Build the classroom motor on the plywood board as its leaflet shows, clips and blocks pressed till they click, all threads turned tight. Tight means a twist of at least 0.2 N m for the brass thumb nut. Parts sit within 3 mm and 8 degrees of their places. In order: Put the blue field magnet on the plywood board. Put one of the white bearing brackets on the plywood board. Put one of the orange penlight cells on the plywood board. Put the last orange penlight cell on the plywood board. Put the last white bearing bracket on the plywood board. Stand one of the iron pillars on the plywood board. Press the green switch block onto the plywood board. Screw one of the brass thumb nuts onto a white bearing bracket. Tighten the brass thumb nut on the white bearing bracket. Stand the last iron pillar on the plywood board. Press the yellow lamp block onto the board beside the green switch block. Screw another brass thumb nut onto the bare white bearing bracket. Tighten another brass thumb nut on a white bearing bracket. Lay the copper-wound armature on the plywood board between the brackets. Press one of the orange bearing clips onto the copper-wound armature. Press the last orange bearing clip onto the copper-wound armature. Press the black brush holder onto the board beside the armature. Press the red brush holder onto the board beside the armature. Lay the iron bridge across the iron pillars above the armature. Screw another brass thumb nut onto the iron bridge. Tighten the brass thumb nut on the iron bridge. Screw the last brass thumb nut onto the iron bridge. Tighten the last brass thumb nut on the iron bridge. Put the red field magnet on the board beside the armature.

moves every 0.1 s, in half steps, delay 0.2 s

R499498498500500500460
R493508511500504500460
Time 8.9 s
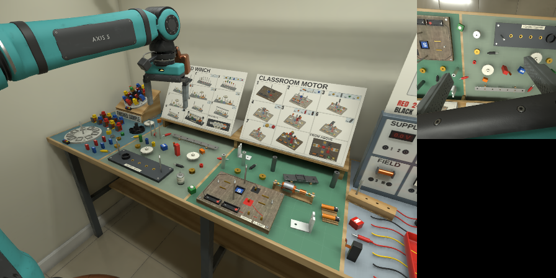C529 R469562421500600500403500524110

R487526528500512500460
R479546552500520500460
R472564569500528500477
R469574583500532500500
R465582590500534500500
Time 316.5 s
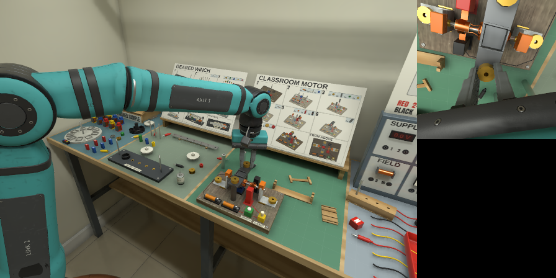C529 R535613410500600500402500519023

R495496495500648500500
R495496495500648500500
R495496495500648500500
R495496497500648502500
R495496497500646502500
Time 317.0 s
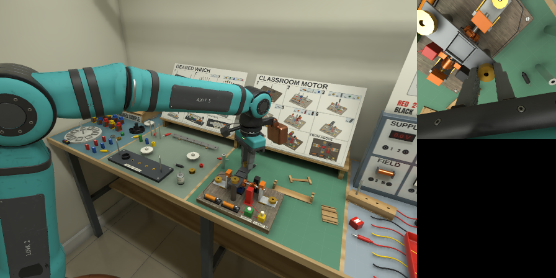C529 R535613410501600500467500594023

R495496497500646502500
R495496497500646500500
R495496497500648500500
R494496499500648500500
R494496499502648500500
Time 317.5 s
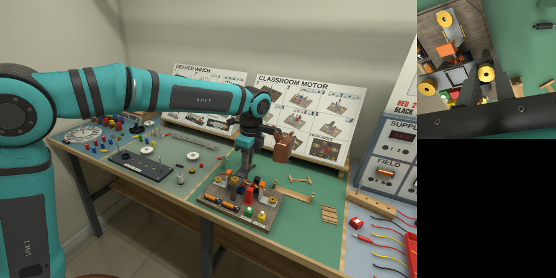C529 R535613409501600500565500576023

R494496499502648500500
R494496499502646500500
R496496499500640500500
R496496499500600500500
R496496499500556500500
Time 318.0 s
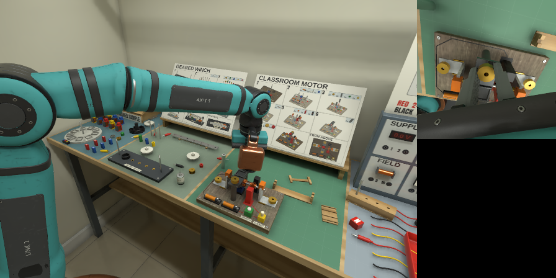C529 R535613409500600500598500482023

hold
hold
hold
hold
R496496499500500500510
R496496499500500500509
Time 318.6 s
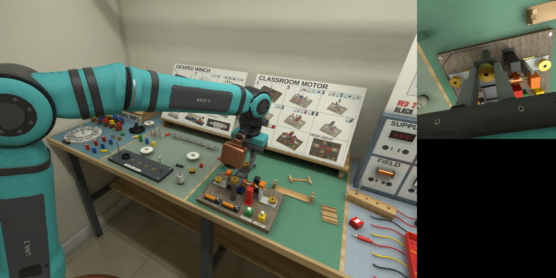C529 R535613409500600500587500450023

hold
hold
R499498498502476500500
R499498498502432500500
R499498498500390500500
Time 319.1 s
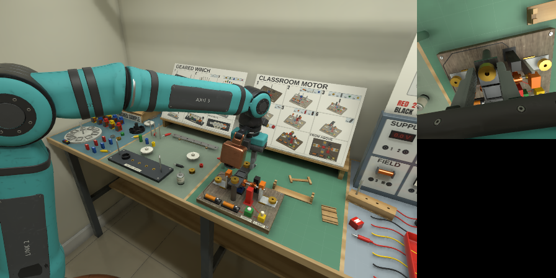C529 R535613409500600499587500450032

R498496500500364500500
R498496500500356500500
R498496500500354500500
R498498500500354498500
R498498500500354498500
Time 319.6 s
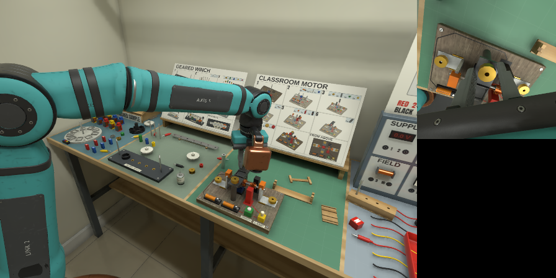C529 R535613409499600500598501518032

R496496499500354498500
R497496497500354500500
R497496497500354500500
R499498498500354500500
R498498500502354500500
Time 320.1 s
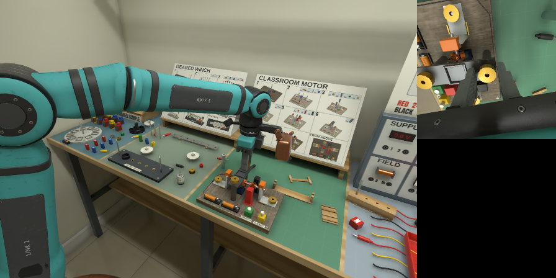C529 R535613409500600499533501594032

R498498500502354500500
R498496500502354500500
R499496498502354499500
R499496498502356500500
R499498498500356500500
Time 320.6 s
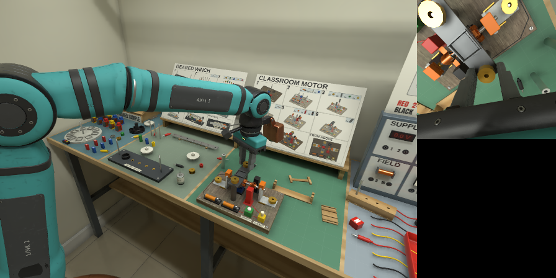C529 R535613409500600500435500576032

R498498500500354500500
R498498500500354500500
R496496499500354500500
R499496498500354500500
R498496500500354500500
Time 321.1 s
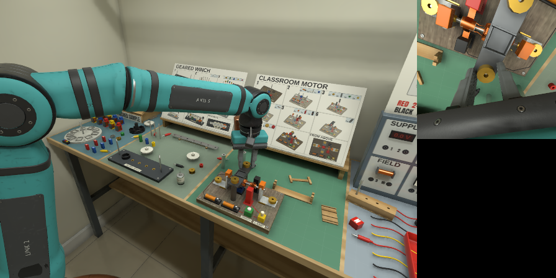C529 R535613409500600500402500482032

R499498498500354500500
R498498500500354500500
R498498500500354500500
R498496500500380500500
R498496500500424500500
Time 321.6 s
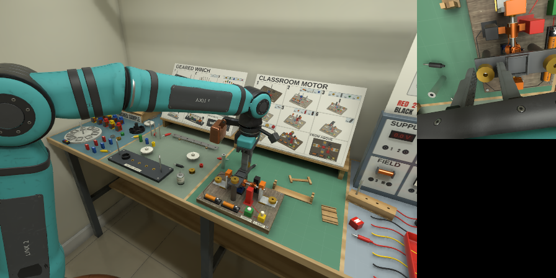C529 R535613409500600500456500410032

hold
hold
R497498497
hold
R497498497498500500468
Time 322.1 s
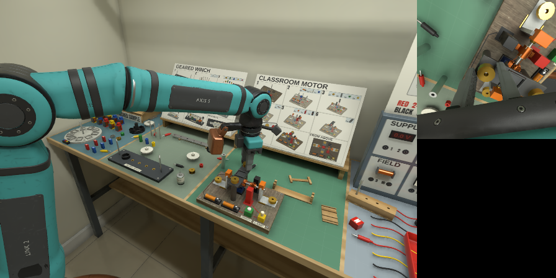C529 R535613409500600501520501402032

hold
hold
hold
R499496498500508500500
R499496498500548500500
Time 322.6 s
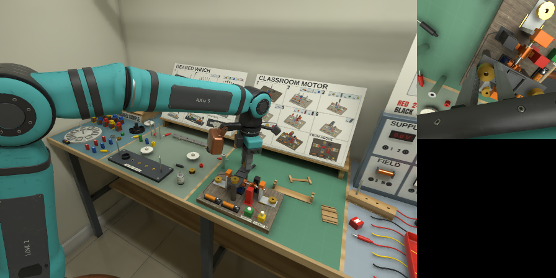C529 R535613409500600500520500402023

R499498498500592500500
R499498498500626500500
R499498498500640500500
R499498498500646500500
R499498496500648500500
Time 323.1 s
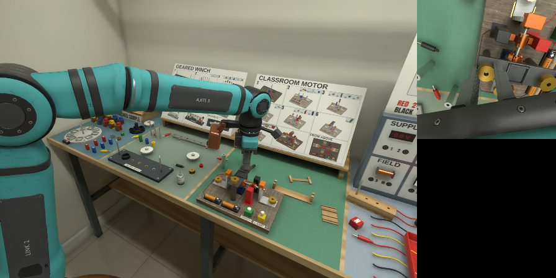C529 R535613409500600500490500401023

R499498496500648500500
R497496495500648500500
R497496495500648500500
R497496495500646500500
R495496495500646500500
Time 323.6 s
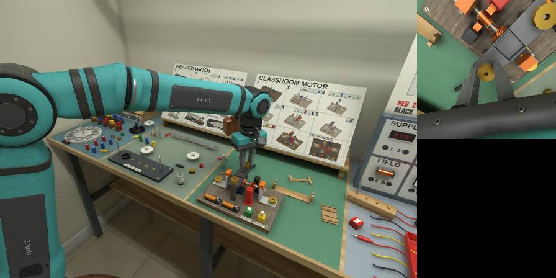C529 R535613410500600500405500467023

R495496495500646500500
R495496495500648500500
R495496495500648500500
R493496494500648500500
R493498494500648500500
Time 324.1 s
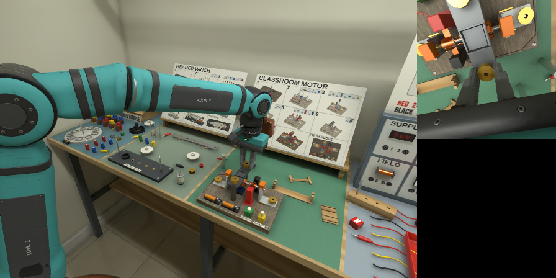C529 R535613410500600500418500557023

R493496494500648502500
R493496496500646502500
R493496496500646502500
R493496496500646502500
R492496498500648502500
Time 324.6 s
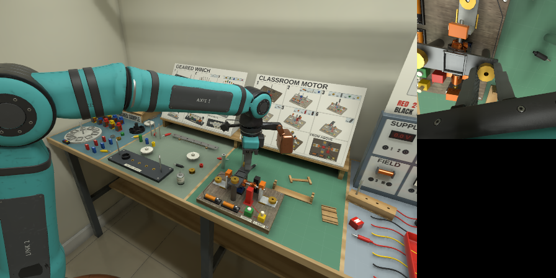C529 R535613409501600500519500598023

R494496499500648502500
R494496499501648502500
R494496499501646502500
R494496499501646502500
R496496501502640500500
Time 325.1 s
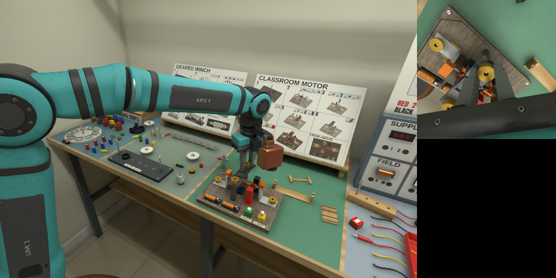C529 R535613409501600499594500533023

R496496501502602500500
hold
hold
R496496499502506500500
hold
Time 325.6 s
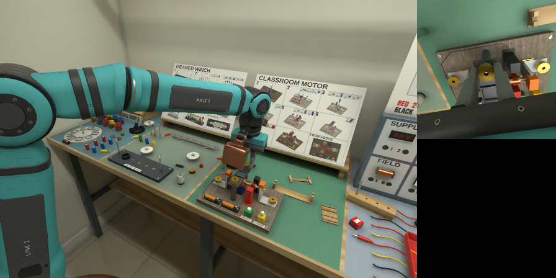C529 R535613409500600499588500452023

hold
R498496500502500500510
R498496500502500500509
hold
R498498500
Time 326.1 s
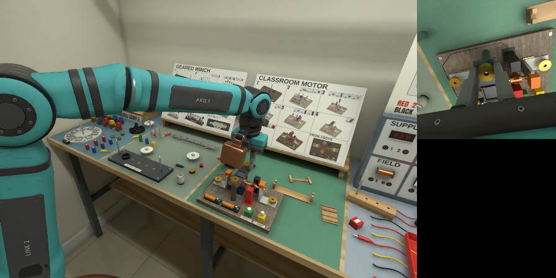C529 R535613409500600499587500450029

R498498500500476500500
R496498499500430500500
R496498499500388500500
R496496499500364500500
R499496498500358500500
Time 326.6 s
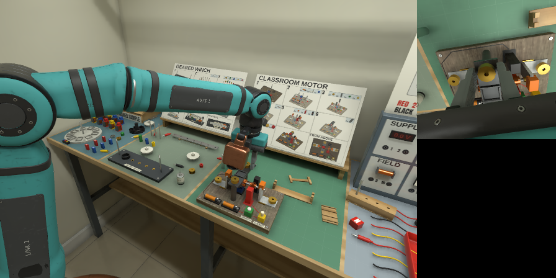C529 R535613409500600500592500461032

R499496498500356500500
R499498498500354498500
R498498500500354498500
R498496500500354498500
R498496500500354500500
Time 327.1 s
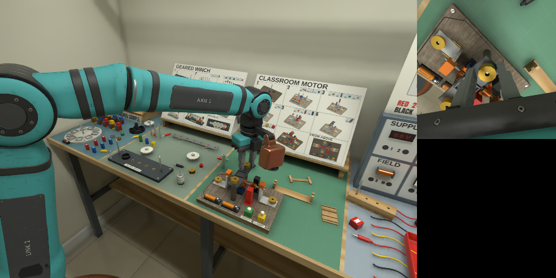C529 R535613409499600500588501547032

R498496500500354500500
R496498499502354500500
R497498497502354500500
R497498497502354500500
R499496498500354498500
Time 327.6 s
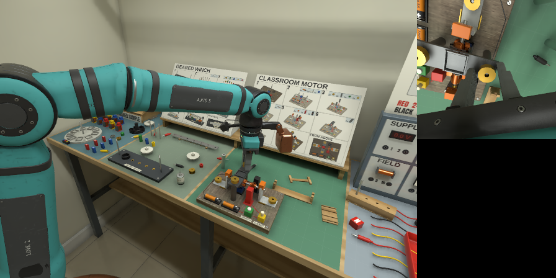C529 R535613409500600499492501600032

R498496500500354498500
R498496500500354500500
R498498500500356500500
R499498498502356500500
R499498498502354500500
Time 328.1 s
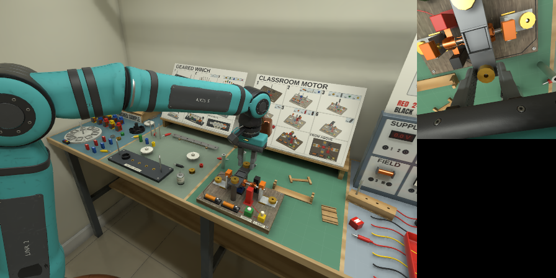C529 R535613409501600500410501543032

R499496498500354500500
R498496500500354500500
R498496500500354500500
R498498500500354502500
R498498500500354500500
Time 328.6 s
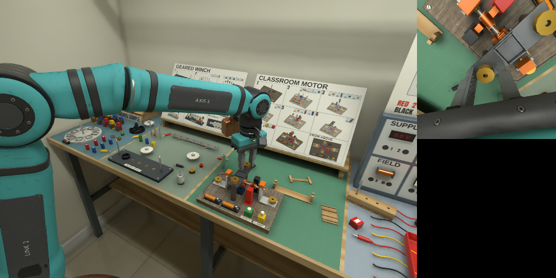C529 R535613409501600500417501444032

R498498500498354500500
R499496498500380500500
R497496497498424500500
hold
hold
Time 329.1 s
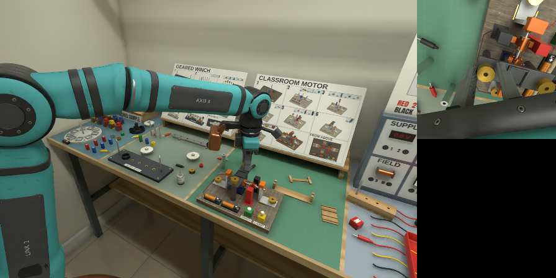C529 R535613409500600500505500400032

R498498500500498500500
hold
hold
R498496500500500500468
hold
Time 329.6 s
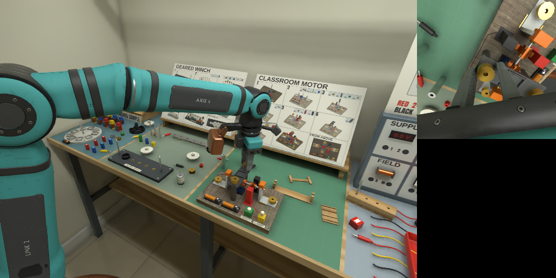C529 R535613409500600500520500402032

hold
hold
R497496497500508500500
R497496497500548500500
R497496497500592500500
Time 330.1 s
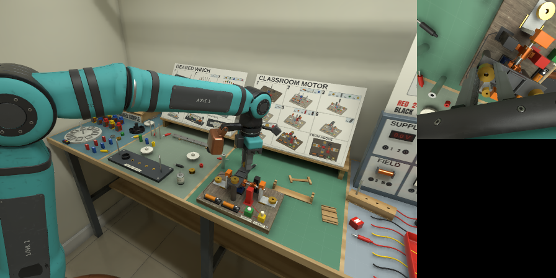C529 R535613409500600500520500402023

R497496497500626500500
R497496497500640500500
R497496497500646500500
R497496497500648500500
R497496497500648500500
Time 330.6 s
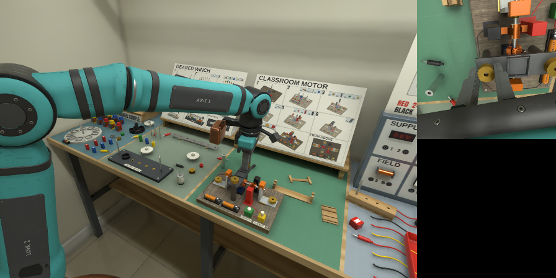C529 R535613410500600500461500408023

R497496495500646500500
R497496495500646500500
R497496495500646500500
R497496495500648500500
R495496495500648500500
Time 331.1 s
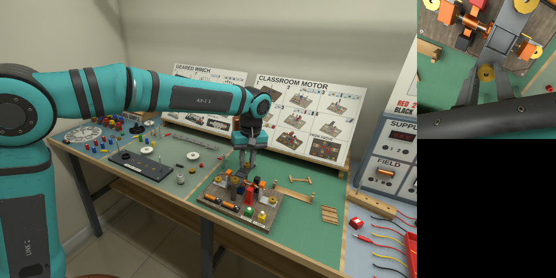C529 R535613410500600500400500498023

R495496495500648500500
R495496495500648500500
R495496497500646500500
R495496497500646502500
R495496497500646502500
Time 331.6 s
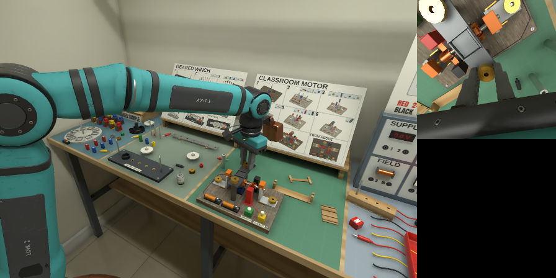C529 R535613410500600500448500586023

R495496497500648502500
R495496497500648502500
R495496497500648502500
R495496497500650502500
R495496497500650500500
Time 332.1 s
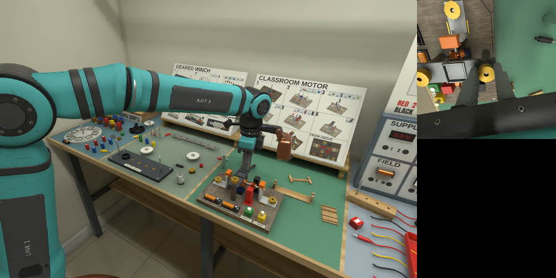C529 R535613409500600500547500588023

R497496495498650500500
R497496495498650501500
R495496497500650502500
R496496499500642502500
R496496499500602500500
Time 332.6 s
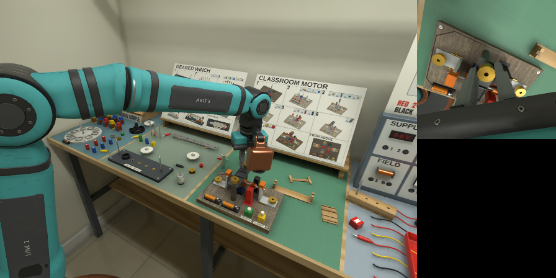C529 R535613409500600500600500503026

R496498499500556502500
hold
hold
hold
hold
